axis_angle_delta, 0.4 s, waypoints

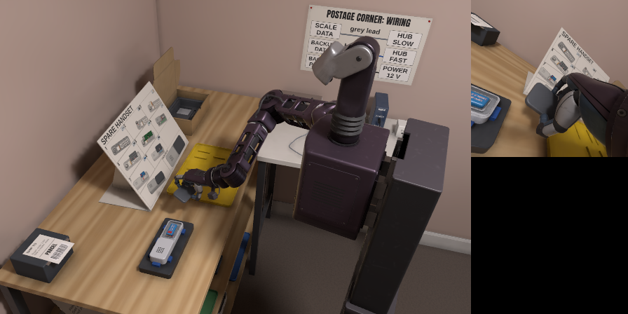R 506 -78 103, 38 7 -92, 92 -5 38, 28, tips 13 12 91, 13 68 92, 5 38 53, -9 35 47, -18 35 43. Base. Camera -39 758 1003, 33 -73 -60, -90 -43 4

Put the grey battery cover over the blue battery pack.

position: -1.1 8.1 -1.1; rotation: -0.05 0.61 0.79 13.3; gripper: 1.4; thumb: 0.0 0.9 -0.3; index: 0.1 -1.1 -0.4; middle: 0.0 0.0 0.0; ring: 0.1 -0.1 0.1; little: 0.1 -0.1 0.1
base: 0.0 0.0 0.0
